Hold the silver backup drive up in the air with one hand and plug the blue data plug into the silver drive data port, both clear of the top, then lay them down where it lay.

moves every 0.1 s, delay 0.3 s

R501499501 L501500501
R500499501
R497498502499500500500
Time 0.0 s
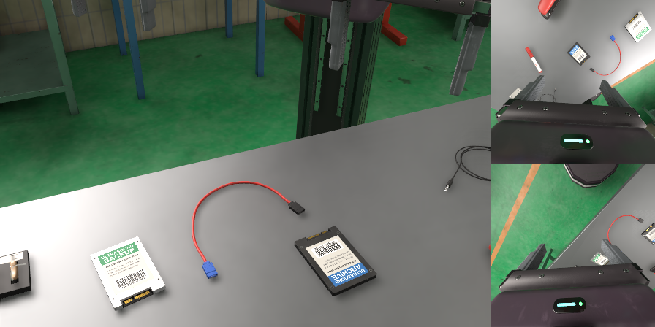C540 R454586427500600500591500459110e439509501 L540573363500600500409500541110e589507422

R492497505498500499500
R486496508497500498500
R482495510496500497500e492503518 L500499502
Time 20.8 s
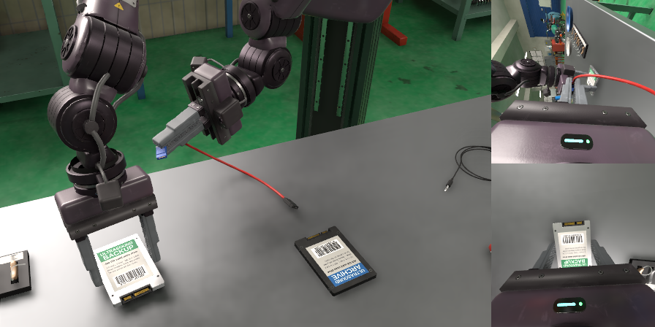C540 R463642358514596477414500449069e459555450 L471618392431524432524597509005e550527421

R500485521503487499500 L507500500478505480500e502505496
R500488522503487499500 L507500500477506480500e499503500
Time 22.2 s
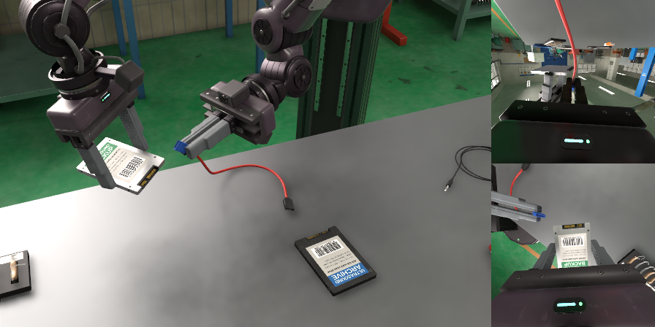C540 R461620387523597500460510409069e448534463 L481618391432515428571490430005e550532417

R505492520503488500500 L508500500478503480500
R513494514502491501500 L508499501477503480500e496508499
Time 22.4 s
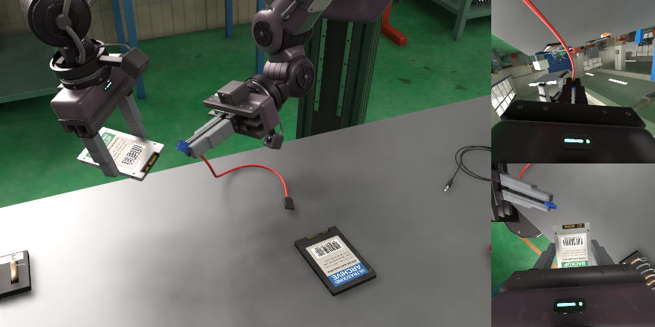C540 R460619391522597504469511406069e447533464 L482618391432514428565467432005e550533417

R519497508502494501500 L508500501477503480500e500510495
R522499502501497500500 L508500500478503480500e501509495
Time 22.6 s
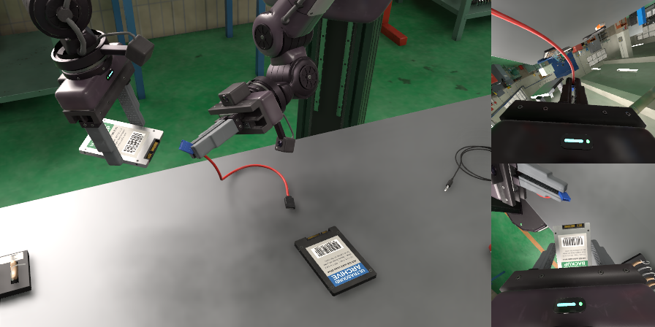C540 R460617395521597508478513403069e446531466 L484619390432512428557446438005e549534417

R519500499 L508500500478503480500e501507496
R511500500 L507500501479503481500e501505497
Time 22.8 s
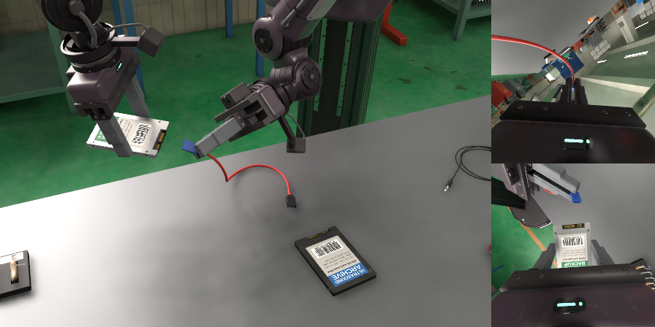C540 R463616398520597511484514402069e447529467 L485619391432510427545428447005e549536416

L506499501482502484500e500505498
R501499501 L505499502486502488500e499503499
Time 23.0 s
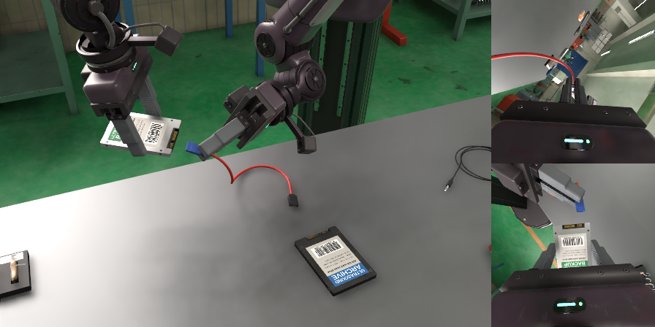C540 R468616398520597512486515402069e448528466 L487619390432509427532414460005e550539414

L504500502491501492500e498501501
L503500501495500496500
